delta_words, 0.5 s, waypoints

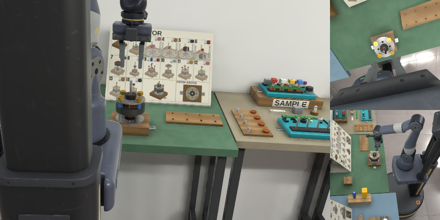R -83 269 995, 0 100 0, 100 0 2, 43. Base. Camera 491, 3 38 92, 100 -7 0

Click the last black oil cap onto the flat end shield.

R right 1 up 26 near 25 tipaway 0 B500500500
